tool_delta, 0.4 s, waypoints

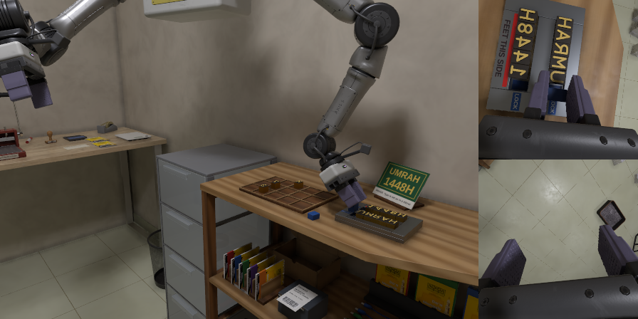R -441 58 733, 29 94 -19, 15 -24 -96, 94. L 306 335 841, 48 73 -49, -72 0 -70, 25. Camera 1260, 0 26 97, 100 0 0

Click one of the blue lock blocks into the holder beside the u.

R500500500 L495500513500500500475
